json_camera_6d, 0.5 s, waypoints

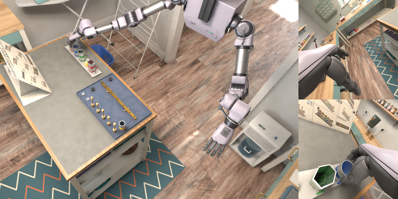R -553 -400 1682, -9 55 83, -99 -10 -4, 47, tips 15 15 125, 23 77 126, 5 77 126, -12 43 56, -28 40 51. L 315 213 1109, -9 57 82, 62 -61 49, 96, tips 15 12 123, 26 -105 124, 5 -106 125, -16 -106 122, -40 -102 103. Base. Camera 1292, 9 -57 -82
{"right": {"position": [-0.553, -0.400, 1.682], "rotation": [-0.062, 0.828, -0.558, -0.994, -0.100, -0.037], "gripper": 0.047, "thumb": [0.015, 0.015, 0.125], "index": [0.023, 0.077, 0.126], "middle": [0.005, 0.077, 0.126], "ring": [-0.012, 0.043, 0.056], "little": [-0.028, 0.040, 0.051]}, "left": {"position": [0.315, 0.213, 1.109], "rotation": [-0.776, -0.555, 0.299, 0.624, -0.609, 0.490], "gripper": 0.096, "thumb": [0.015, 0.012, 0.123], "index": [0.026, -0.105, 0.124], "middle": [0.005, -0.106, 0.125], "ring": [-0.016, -0.106, 0.122], "little": [-0.040, -0.102, 0.103]}, "base": [0.000, 0.000, 0.000]}

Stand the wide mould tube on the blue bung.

{"right": {"position": [-0.553, -0.400, 1.682], "rotation": [-0.062, 0.827, -0.558, -0.994, -0.100, -0.037], "gripper": 0.066, "thumb": [0.015, 0.005, 0.124], "index": [0.024, 0.087, 0.125], "middle": [0.005, 0.088, 0.125], "ring": [-0.012, 0.040, 0.062], "little": [-0.028, 0.039, 0.055]}, "left": {"position": [0.315, 0.213, 1.109], "rotation": [-0.776, -0.555, 0.299, 0.624, -0.609, 0.490], "gripper": 0.096, "thumb": [0.015, 0.012, 0.123], "index": [0.026, -0.105, 0.124], "middle": [0.005, -0.106, 0.125], "ring": [-0.016, -0.106, 0.122], "little": [-0.040, -0.102, 0.103]}, "base": [0.000, 0.000, 0.000]}
